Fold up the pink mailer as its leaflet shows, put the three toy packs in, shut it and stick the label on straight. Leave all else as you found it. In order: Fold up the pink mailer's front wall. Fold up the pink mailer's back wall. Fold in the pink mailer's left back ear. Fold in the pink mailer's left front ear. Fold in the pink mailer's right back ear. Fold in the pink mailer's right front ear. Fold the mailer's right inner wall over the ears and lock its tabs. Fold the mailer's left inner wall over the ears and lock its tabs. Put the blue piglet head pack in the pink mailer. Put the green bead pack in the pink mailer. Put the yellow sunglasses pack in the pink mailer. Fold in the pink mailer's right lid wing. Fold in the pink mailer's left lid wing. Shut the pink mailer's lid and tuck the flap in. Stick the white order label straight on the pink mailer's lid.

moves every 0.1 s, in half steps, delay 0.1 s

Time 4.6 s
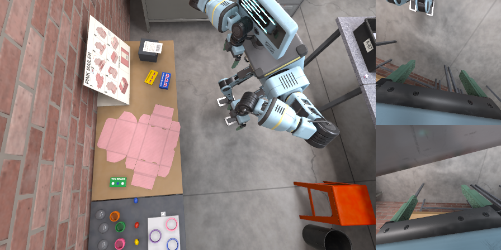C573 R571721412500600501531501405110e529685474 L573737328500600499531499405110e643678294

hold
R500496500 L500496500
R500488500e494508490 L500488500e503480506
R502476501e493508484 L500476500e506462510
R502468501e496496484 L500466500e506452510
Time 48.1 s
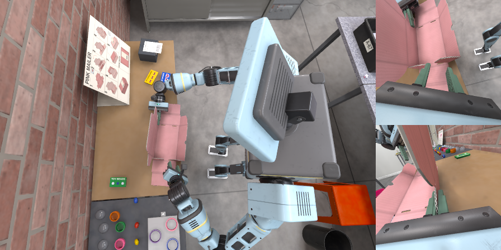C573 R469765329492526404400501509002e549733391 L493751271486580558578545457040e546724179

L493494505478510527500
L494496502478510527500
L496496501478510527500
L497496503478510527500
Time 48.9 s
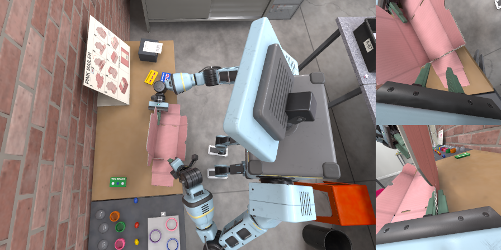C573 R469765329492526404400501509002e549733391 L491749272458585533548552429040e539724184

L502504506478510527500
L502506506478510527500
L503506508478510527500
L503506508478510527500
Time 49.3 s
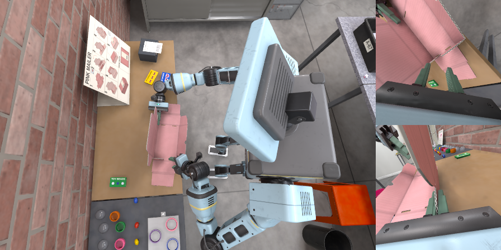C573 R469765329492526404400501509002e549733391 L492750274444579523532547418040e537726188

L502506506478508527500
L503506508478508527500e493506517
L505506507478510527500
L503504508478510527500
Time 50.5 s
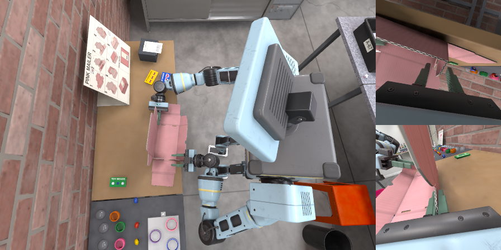C573 R469765329492526404400501509002e549733391 L492761278409541508494507400040e537731196

L480538503489504512500
L473514501
L473498501501500496500
L473492501499500492500
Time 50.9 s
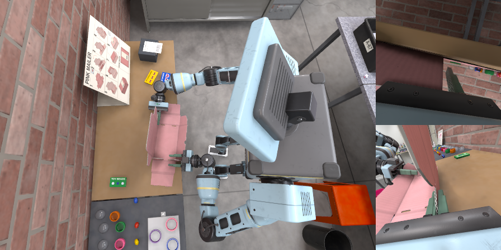C573 R469765329491526404400500510002e549733391 L487767278407535509491500400040e537733198

L472490504499500490500
L471492502499498490500e479484505
L469496502499498490500
L469498502497498492500
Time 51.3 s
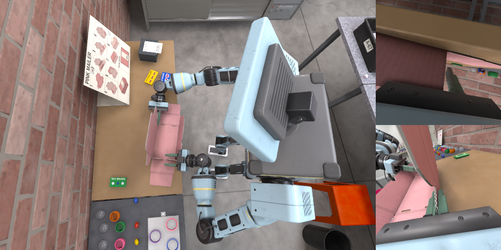C573 R469765329490526404401500510003e549733391 L482765279409541509490500400040e534730198

L469500502497498492500
L471504502499498492500
L479502501
L491502499499498498500
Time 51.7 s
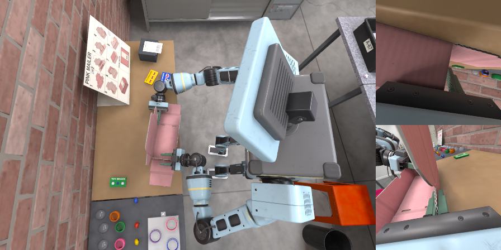C573 R469765329490526404401500510003e549733391 L476765279412546509490501401040e531728199

hold
L497500499498498501461
hold
hold
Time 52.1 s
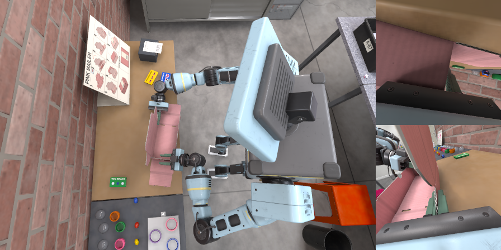C573 R469765329490526404401500510003e549733391 L476765279412547509490500401024e531727199

hold
hold
hold
hold
hold
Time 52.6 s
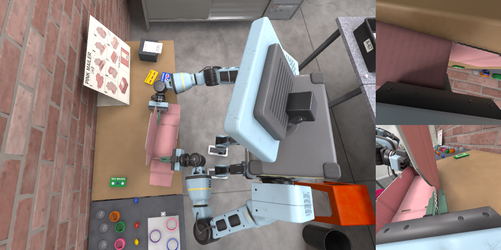C573 R469765329490526404401500510003e549733391 L476765279412547509489500401003e531727199

hold
hold
R500500500500500500500
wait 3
R500500500500500500500
hold
hold
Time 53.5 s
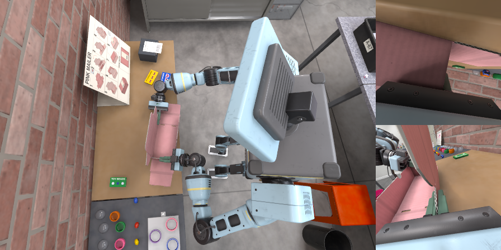C573 R469765329490526404401500511002e549733391 L476765279412547509489500401003e531727199

hold
hold
R500500500500500500500
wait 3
R500500500500500500522
hold
hold
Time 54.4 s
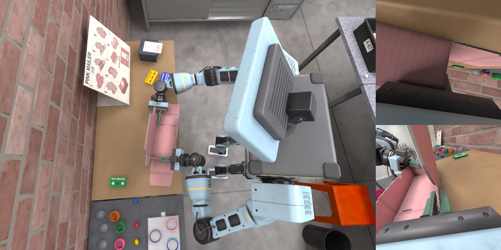C573 R469765329489526404401500511018e549733391 L475765279412547508490500400003e531727199

hold
R503500508502498499500
R507500525510496499500
R509500539515498499500
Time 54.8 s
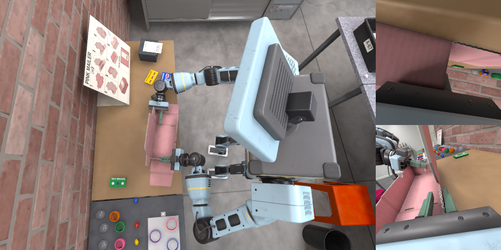C573 R469765330490527404401501510024e550733391 L475765279412547508491500400003e531727199

R508498546515502499500
R508498548515504499500
R506496549515504499500
R514498540513502500500
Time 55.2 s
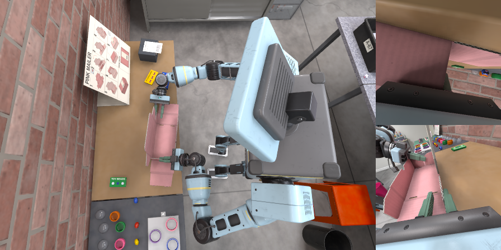C573 R471764341489538408401500512024e552730399 L475765279412546508491500400003e531727199

R531498515
R545500490500500500500
R548502473496500499500
R541502460492500501500
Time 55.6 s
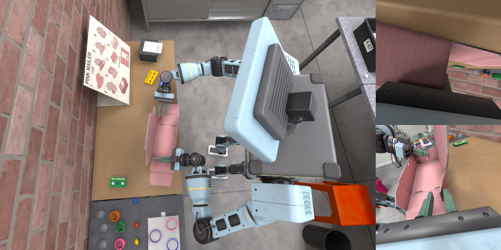C573 R478764342488541410401499513025e559730405 L476765279412547509490500401003e531727199

R530502451490500501500
R521502446487498500500
R508500444485498501500
R492502446488500502500
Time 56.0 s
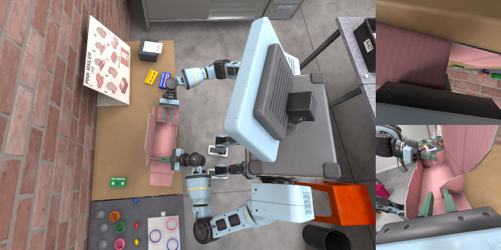C573 R484764332489534406401500512024e565734403 L475765279412547508491500400003e531727199

R473502454490500501500
R458502466492500501500
R447500482
R453500493
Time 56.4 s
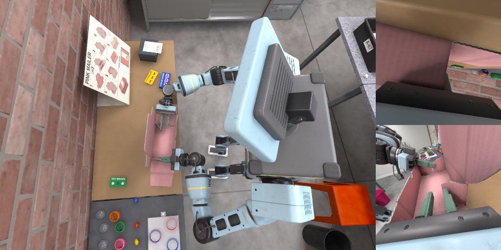C573 R478765323488526404401500512024e560737395 L475765279412547507492500400003e531728199

R474500498
hold
hold
hold
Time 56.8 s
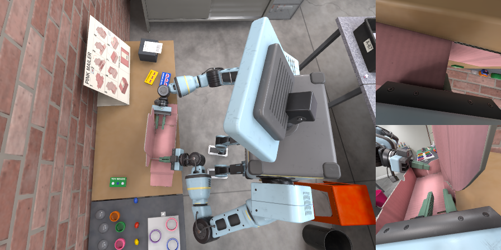C573 R473764322488527404401500512024e554736391 L475765279412546507491500400003e531728200

hold
hold
hold
hold
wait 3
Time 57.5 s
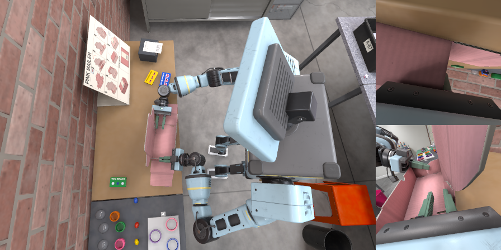C573 R473764323488527404401500512024e554736391 L475765279412546508491500400003e531728199

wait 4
R508500504
R531500510502500499500e527500529
R548500521504500501500
R545498533506500500500
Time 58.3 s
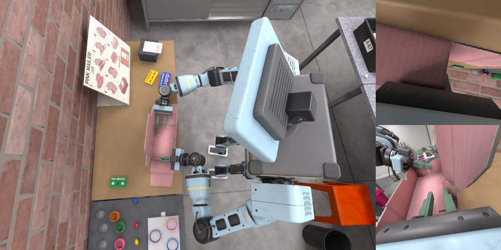C573 R476764323488527405401500512024e557736394 L475765279412547508491500400003e531727199

R531498546510500499500
R517500560514500497500
R517500568516498497476
R536498572518498498500
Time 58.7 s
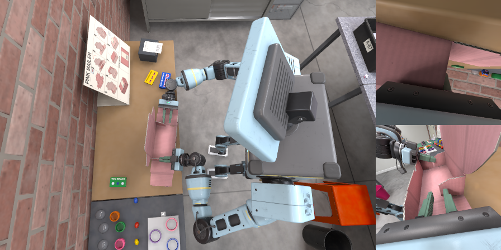C573 R483764333488535407401499513024e564734403 L476765279412546508491500400003e531727199

R557498567516500498500
R573498551512500498500
R579498527508500499500
R579500502
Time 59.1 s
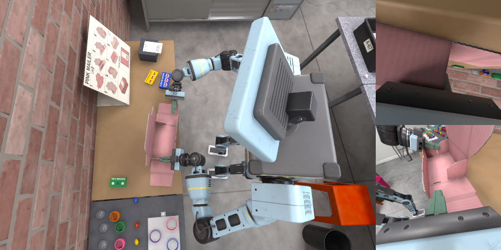C573 R495764347489546412401500513000e575728416 L475765279412546508491500400003e531727199

R567502479497500499500
R532500457492498501500
R495500455490498501500
R465502472492500501500
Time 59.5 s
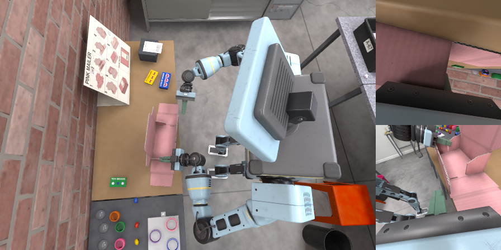C573 R508764344489545411401499512000e585726420 L476765279412547508491500400003e531727199

R449502488496500499500
R448500484494500500500
R450500473492500501500
R455502463492500501500
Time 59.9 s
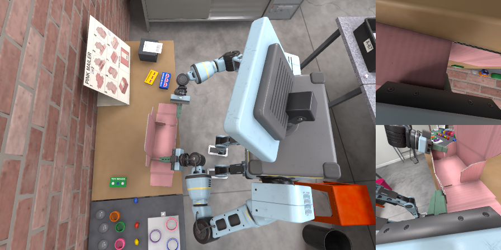C573 R499764339489540409401500512000e578731413 L475765279412546507491500400003e531727199

R459502457490500501500
R467502454488500502500
R479502452488502502500
R502500451490502501500
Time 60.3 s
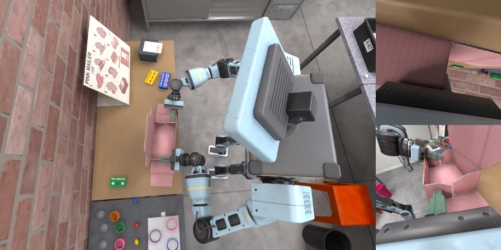C573 R490764330489533406401500512000e570736404 L475765279412546507492500400003e531728200

R526502453492500501500e516514490
R541502465
R540500480498500501500
R524500490
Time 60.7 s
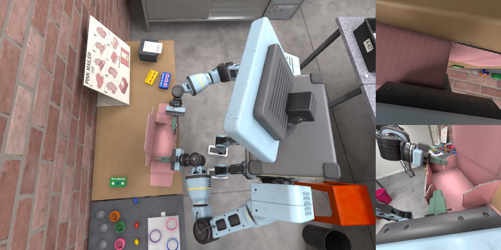C573 R494765321488527404401500512000e572739402 L476765279412546508490500400003e531728199

hold
hold
hold
hold
hold
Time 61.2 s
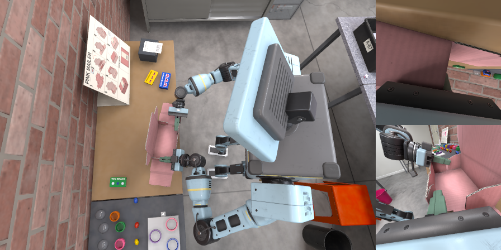C573 R497764320488526404401500512000e574739402 L476765279412546510488500401003e531727198

hold
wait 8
R495500504
R474500517502500499500
R464500525
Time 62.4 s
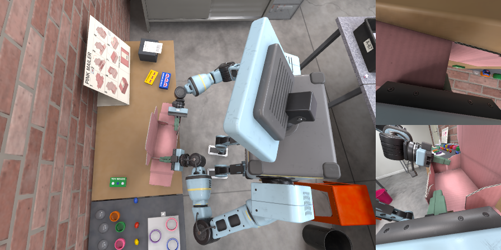C573 R496765320488527404401500512000e574739402 L476765279412546510489500401003e531727198

R476500517502500499500
hold
hold
R495500523504500501500
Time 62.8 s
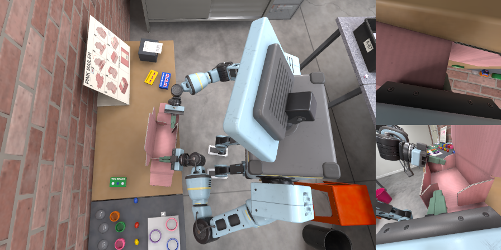C573 R492764323488528405401500512000e570738402 L475765279412546508490500400003e531728199

R491498546510500499500
R496498561514500497500
R504500560515500499500
R505500539
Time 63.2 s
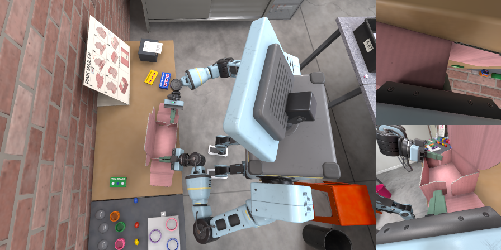C573 R491764333488535407401500512000e570735406 L475765279412546508491500400003e531728199

R504500511504500499500
R500500500
R497500499500500500500
R500500500
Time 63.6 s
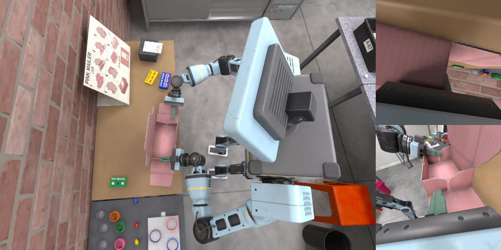C573 R491764336488538408401500512000e571733409 L475765279412546508491500400003e531728199

R501498502501500502500
R498492520508494510500
R494486538515490520500
R491482548517488526500
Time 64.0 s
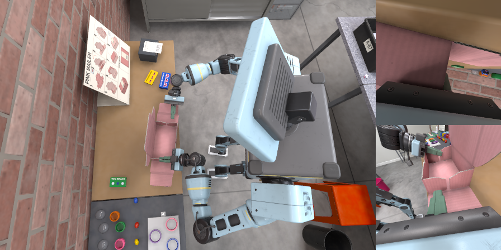C573 R491763339489541409401494509000e571732410 L475765279412546508491500400003e531728199

R493482547518488528500
R493480547520488527500
R492482545519488525500
R492482545519488525500
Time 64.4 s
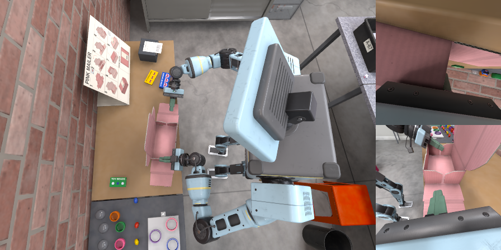C573 R490759350487551415404473498000e571726416 L475765279412546508491500400003e531728199

R494486544520488527500
R493492541518488528500
R492500537517490526500
R492506532519490525500
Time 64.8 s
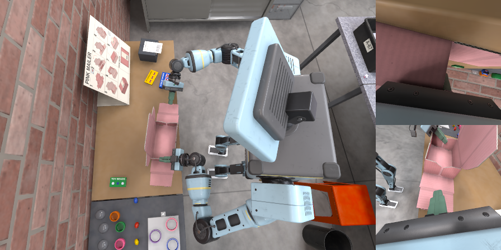C573 R488757359483560422412455485000e573722420 L475765279412546508491500400003e531728199

R493510528520490527500
R493512528520490527500
R493516528521490524500
R492516526521490524500
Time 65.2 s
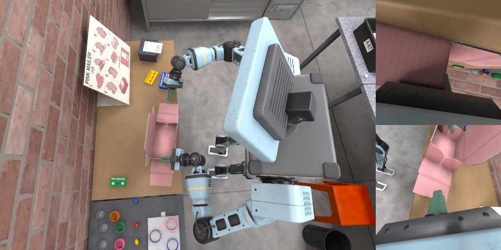C573 R487759365475567430424442471000e575719423 L475765279412546508491500400003e531728199

R492516524520492527500 L500500500504500499500
R492516526520492527500 L500486494514500497500
R494514519519490523500 L499474490524500496500
R494508489512494515500 L497476492518500498500
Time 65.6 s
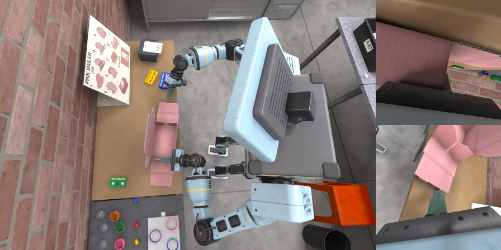C573 R485762371466571439439434457000e578718424 L476763278412547511491506401003e531727198

R494506460
R493506445e482512485
R493500445501500502500
R496482453510496509500 L501508504494500502500
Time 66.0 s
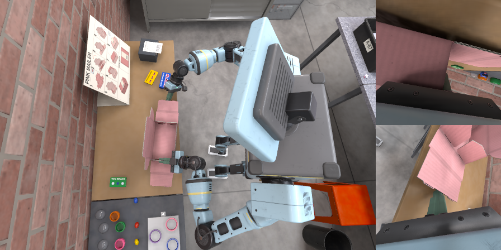C573 R483763363464572441443433453000e576720423 L475761278413547513491511401003e532726195

R499468460519492517500 L503516509488500502500
R498460465522490522500 L501514515488500502500
R499460466523488524500 L500514511490500501500
R498462465525488523500 L499510504494498500500
